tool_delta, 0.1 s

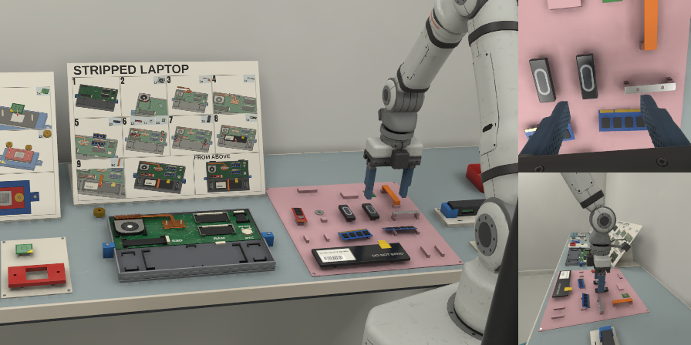R 344 853 1622, -1 100 0, 97 1 25, 70. Base. Camera 923, 4 46 89, 100 -8 0

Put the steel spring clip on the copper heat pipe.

R499544504499500500500 B500500500
